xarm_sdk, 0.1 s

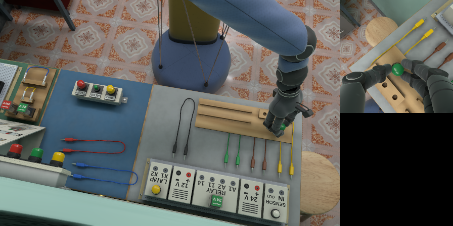R 697 319 54, 27 23 -94, 64 -77 -1, 17, tips 0 -20 176, 15 19 178, -15 20 178. Base. Camera 1008 -26 949, -34 -5 -94, -9 100 -2
arm.set_servo_cartesian([697.0, 318.7, 54.3, -179.6, -20.7, 39.9])
arm.set_gripper_position(96)
arm.move_thumb(0.0, -20.2, 176.2)
arm.move_index(15.2, 19.2, 178.3)
arm.move_middle(-15.2, 19.8, 178.3)
base.move(0.0, 0.0, 0.0)

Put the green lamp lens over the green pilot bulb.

arm.set_servo_cartesian([693.4, 303.9, 83.7, -179.5, -20.7, 39.8])
arm.set_gripper_position(12)
arm.move_thumb(0.0, -12.8, 173.5)
arm.move_index(15.2, 13.3, 176.7)
arm.move_middle(-15.2, 13.5, 175.8)
base.move(0.0, 0.1, 0.0)
